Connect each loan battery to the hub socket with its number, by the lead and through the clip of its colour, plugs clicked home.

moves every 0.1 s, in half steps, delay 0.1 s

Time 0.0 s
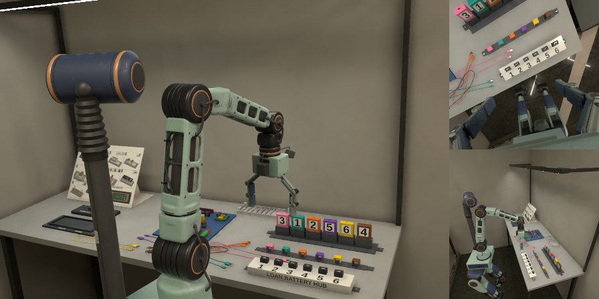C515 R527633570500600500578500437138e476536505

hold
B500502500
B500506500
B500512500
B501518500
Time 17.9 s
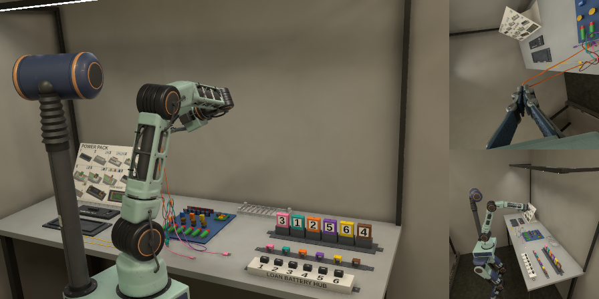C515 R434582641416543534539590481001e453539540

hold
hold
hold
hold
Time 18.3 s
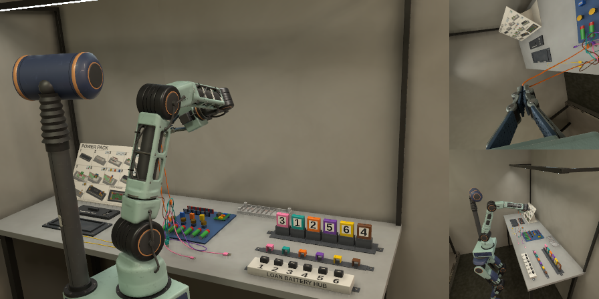C515 R434582641416543534539590481001e453539540

hold
hold
hold
hold
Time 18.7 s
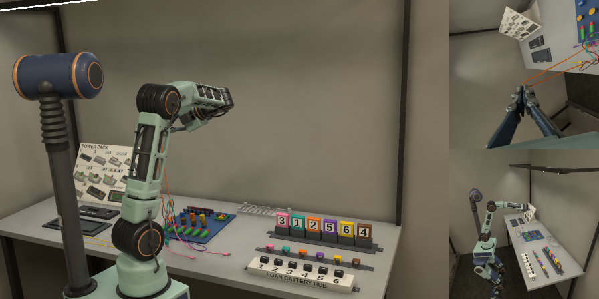C515 R434582641416543534539590481001e453539540

hold
hold
hold
hold
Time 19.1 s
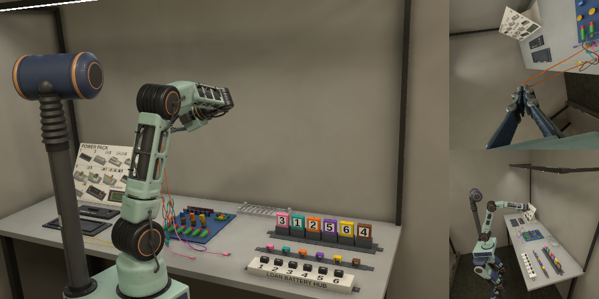C515 R434582641416543534539590481001e453539540

hold
hold
hold
hold
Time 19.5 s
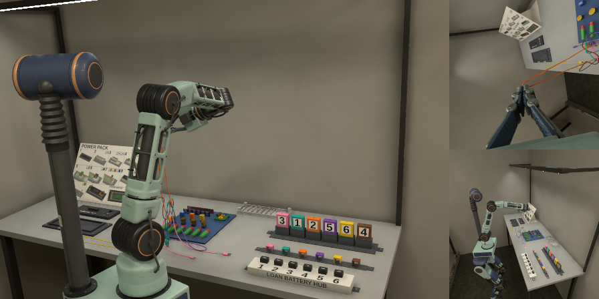C515 R434582641416543534539590481001e453539540

hold
hold
hold
hold
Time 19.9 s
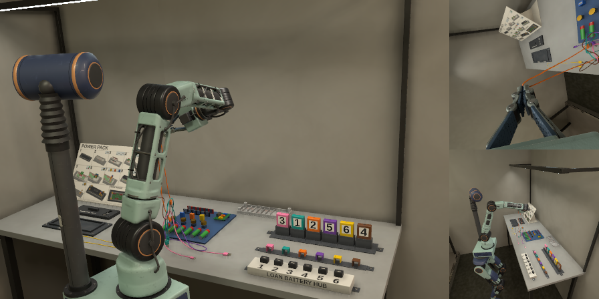C515 R434582641416543534539590481001e453539540

hold
hold
hold
hold
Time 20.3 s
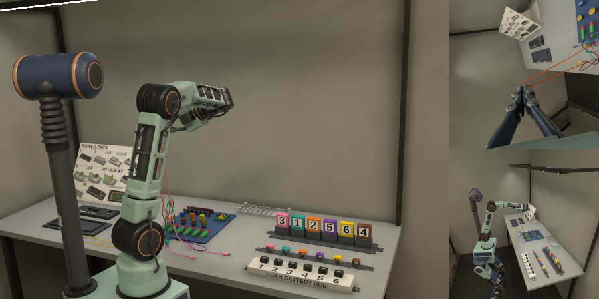C515 R434582641416543534539590481001e453539540

hold
hold
hold
hold
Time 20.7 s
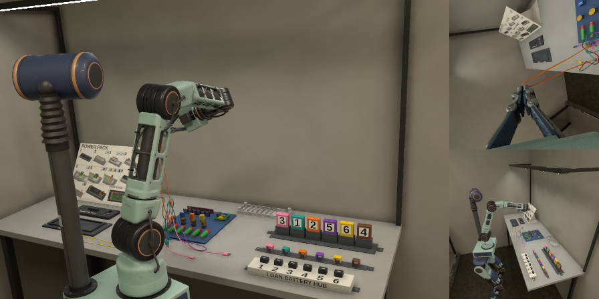C515 R434582641416543534539590481001e453539540

hold
hold
hold
hold
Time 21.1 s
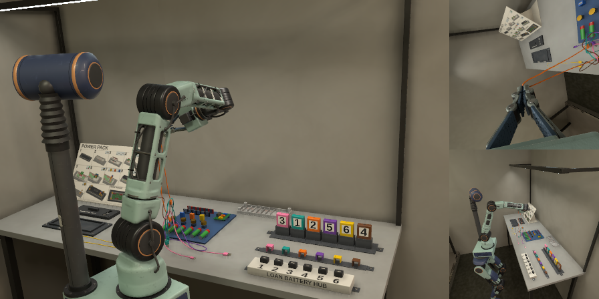C515 R434582641416543534539590481001e453539540

hold
hold
hold
hold
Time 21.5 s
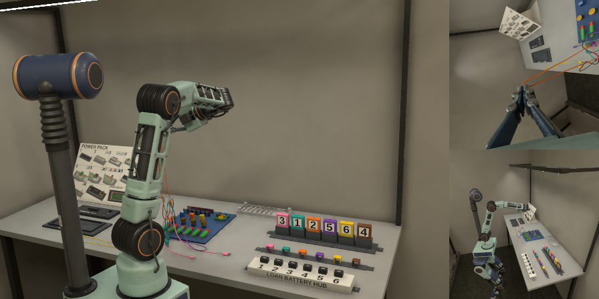C515 R434582641416543534539590481001e453539540

hold
hold
hold
hold
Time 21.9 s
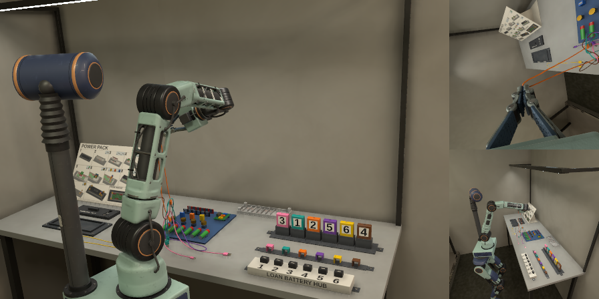C515 R434582641416543534539590481001e453539540

hold
hold
hold
hold
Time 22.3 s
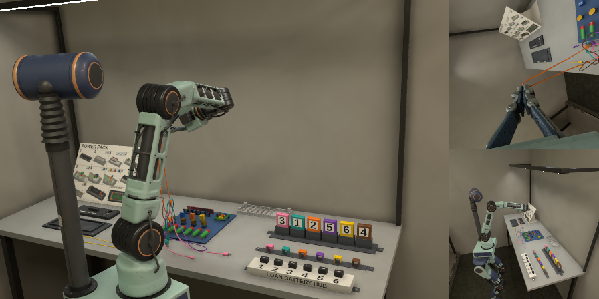C515 R434582641416543534539590481001e453539540

hold
hold
hold
hold
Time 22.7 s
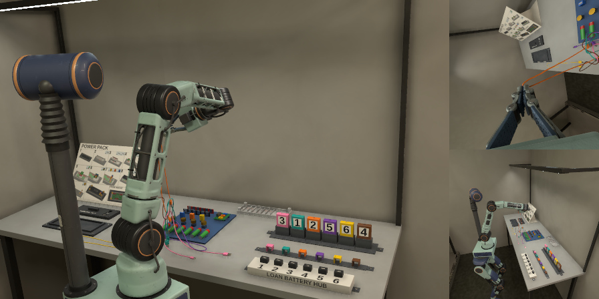C515 R434582641416543534539590481001e453539540

hold
hold
hold
hold
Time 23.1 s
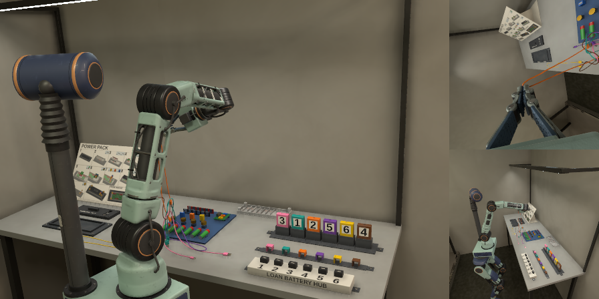C515 R434582641416543534539590481001e453539540

hold
hold
hold
hold
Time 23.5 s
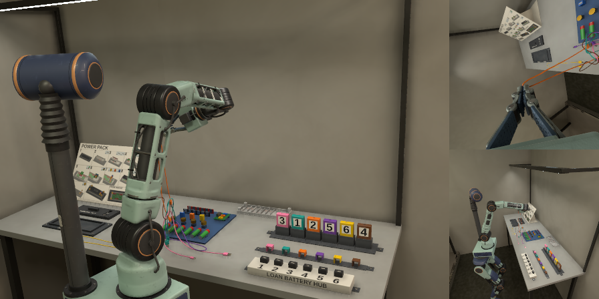C515 R434582641416543534539590481001e453539540

hold
hold
hold
hold
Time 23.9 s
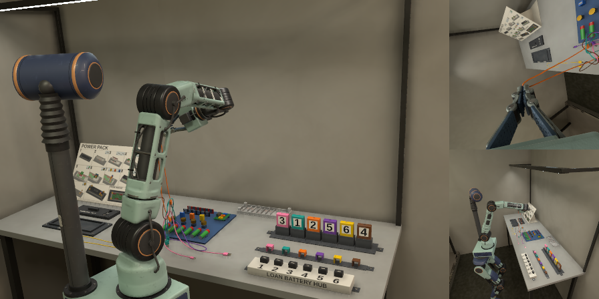C515 R434582641416543534539590481001e453539540

hold
hold
hold
hold
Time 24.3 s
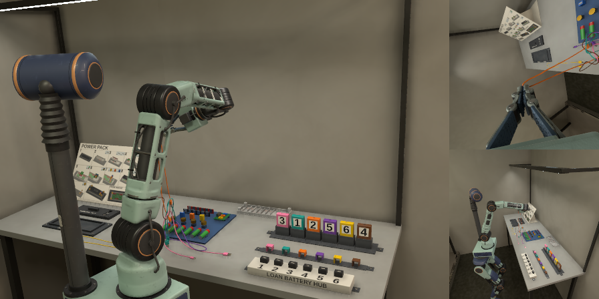C515 R434582641416543534539590481001e453539540

hold
hold
hold
hold
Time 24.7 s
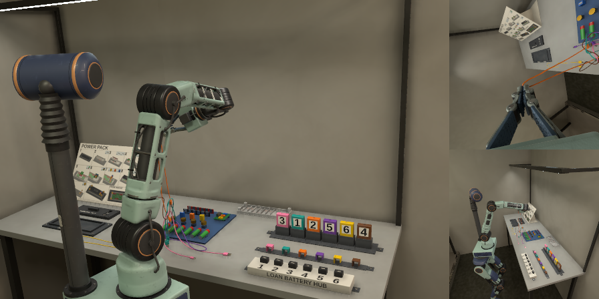C515 R434582641416543534539590481001e453539540

hold
hold
hold
hold
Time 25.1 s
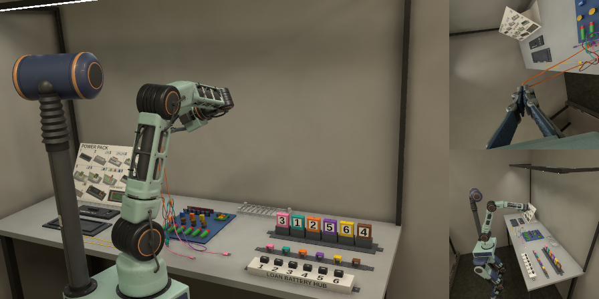C515 R434582641416543534539590481001e453539540

hold
hold
hold
hold
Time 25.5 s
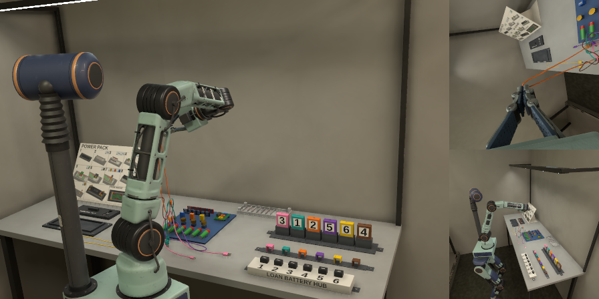C515 R434582641416543534539590481001e453539540

hold
hold
hold
hold
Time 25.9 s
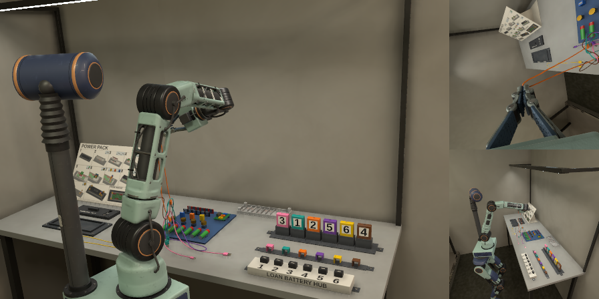C515 R434582641416543534539590481001e453539540

hold
hold
hold
hold
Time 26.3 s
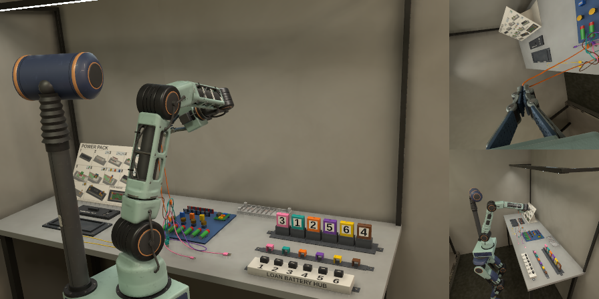C515 R434582641416543534539590481001e453539540

hold
hold
hold
hold
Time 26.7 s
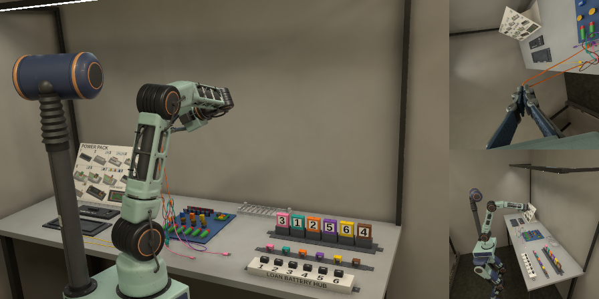C515 R434582641416543534539590481001e453539540

hold
R507502495
R514504491500500497500
R524506484497500495500
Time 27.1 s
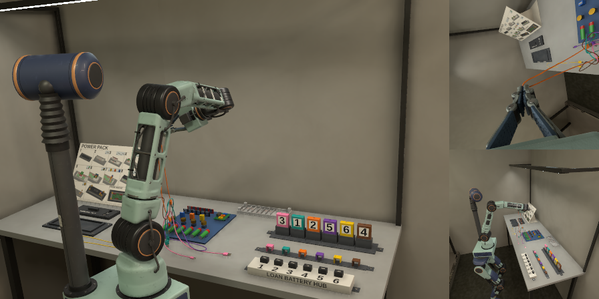C515 R435582641417543534539590481001e453539540

R531508477495498493500
R541512472497498492500
R546516469497500492500
R545518470495500490500
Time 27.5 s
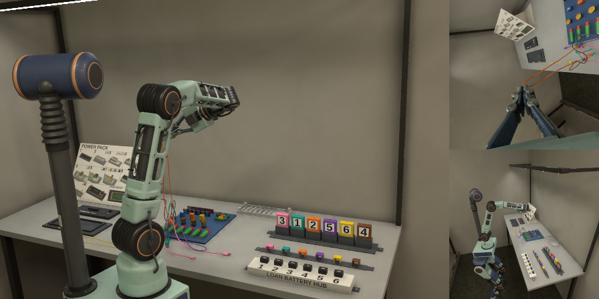C515 R443584635419549533544587479001e454539538

R543520472494500489500
R542526473493500486500
R542532473495500485500
R542536473493502483500
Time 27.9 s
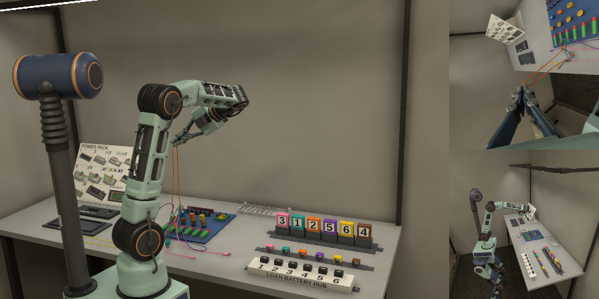C515 R452589629424557531552582475001e455539537

R544538474493502483500
R541536475493500483500
R540536476493500483500
R540538479495498482500
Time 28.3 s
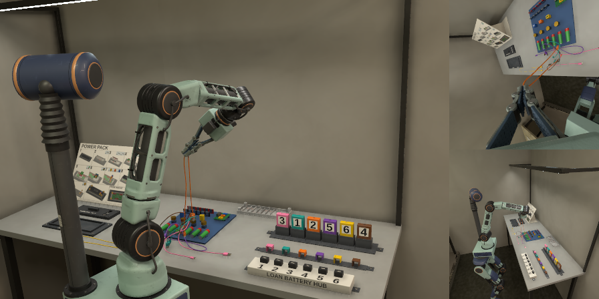C515 R462598623432567529561574471001e455539536

R543542482494494479500
R541546483493492478500
R539546486493492478500
R539546486493490478500
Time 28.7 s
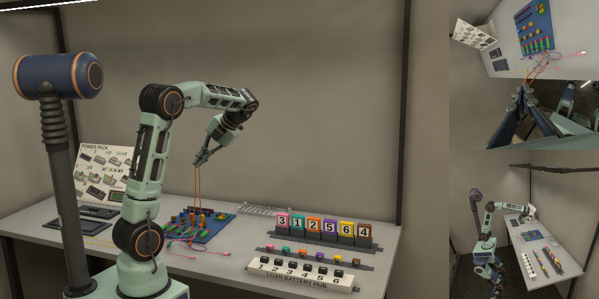C515 R471607619442578523572562471001e456539538

R540546485494490476500
R539544486494490476500
R533538486494492479500
R524526491496494486500
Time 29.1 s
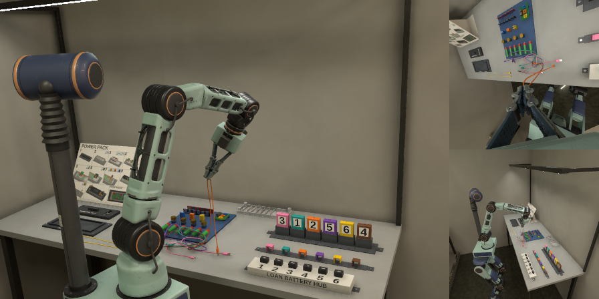C515 R479617616454588515584548474001e457540539

R514518493497496492500
R507510495
hold
hold
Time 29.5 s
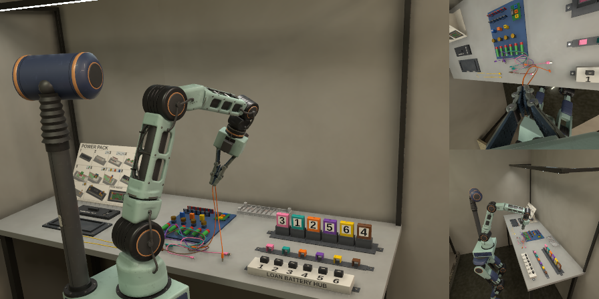C515 R482620615459590512587543475001e457540540

hold
hold
hold
hold
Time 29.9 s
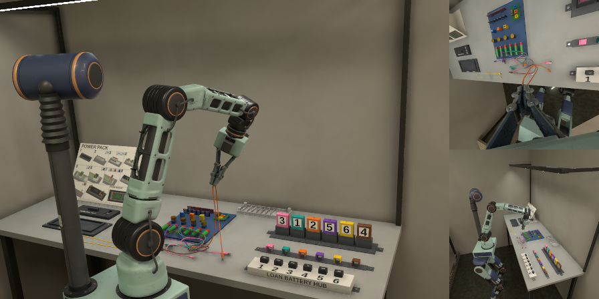C515 R482620615459590512587543475001e457540540

hold
hold
hold
hold
